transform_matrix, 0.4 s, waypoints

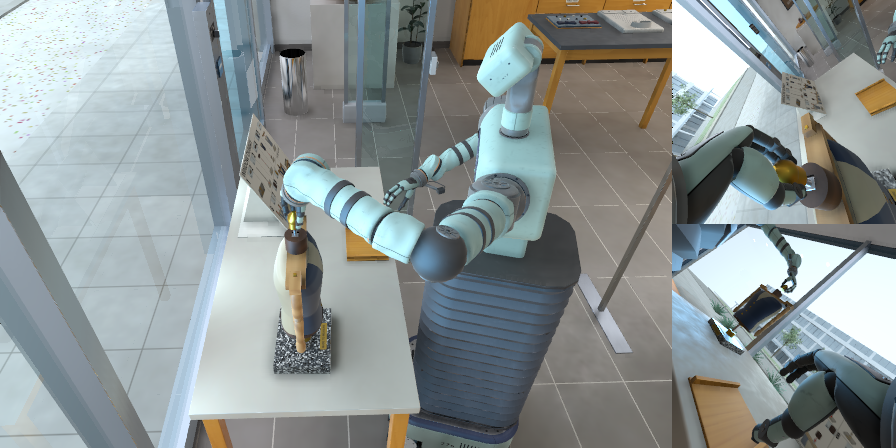R 313 -216 121, 41 49 -77, 49 59 64, 64, tips 13 1 105, 20 78 105, 5 78 105. L 470 313 444, 3 2 -100, -70 71 -1, 20, tips 13 -17 105, 21 -50 106, 6 -51 106. Base. Camera 150 1110 1142, 21 -74 -64, -97 -26 -1
right matrix: -0.765 0.494 0.413 0.313 0.644 0.587 0.490 -0.216 -0.001 0.641 -0.767 0.121; gripper: 0.064; thumb: 0.013 0.001 0.105; index: 0.020 0.078 0.105; middle: 0.005 0.078 0.105
left matrix: -0.709 -0.704 0.032 0.470 -0.704 0.710 0.016 0.313 -0.034 -0.011 -0.999 0.444; gripper: 0.020; thumb: 0.013 -0.017 0.105; index: 0.021 -0.050 0.106; middle: 0.006 -0.051 0.106
base: 0.000 0.000 0.000

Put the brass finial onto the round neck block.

right matrix: -0.765 0.493 0.415 0.313 0.644 0.587 0.490 -0.216 -0.001 0.642 -0.767 0.121; gripper: 0.065
left matrix: -0.709 -0.704 0.031 0.471 -0.704 0.710 0.016 0.313 -0.033 -0.010 -0.999 0.433; gripper: 0.006; thumb: 0.015 -0.035 0.101; index: 0.019 -0.040 0.103; middle: 0.005 -0.044 0.102
